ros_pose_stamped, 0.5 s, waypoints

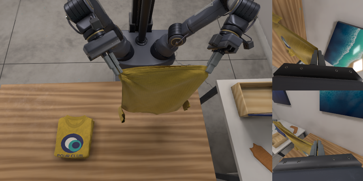R 479 -163 1386, 74 49 -46, 57 -82 4, 3. L 482 155 1385, 73 -50 -46, 53 0 85, 3. Base. Camera 750 -150 1892, -36 8 -93, 7 100 6
right_pose: {position: {x: 0.4786, y: -0.1635, z: 1.3861}, orientation: {x: -0.811, y: -0.268, z: -0.502, w: 0.139}}
right_gripper: {position: 0.0029}
left_pose: {position: {x: 0.4823, y: 0.1546, z: 1.3852}, orientation: {x: 0.686, y: 0.509, z: 0.170, w: 0.491}}
left_gripper: {position: 0.0026}
base: {forward: 0.0000, left: 0.0000, turn_left: 0.000}

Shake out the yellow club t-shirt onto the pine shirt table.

right_pose: {position: {x: 0.4787, y: -0.1634, z: 1.3862}, orientation: {x: -0.810, y: -0.268, z: -0.502, w: 0.139}}
right_gripper: {position: 0.0045}
left_pose: {position: {x: 0.4823, y: 0.1548, z: 1.3853}, orientation: {x: 0.686, y: 0.509, z: 0.170, w: 0.491}}
left_gripper: {position: 0.0000}
base: {forward: 0.0001, left: 0.0000, turn_left: -0.001}
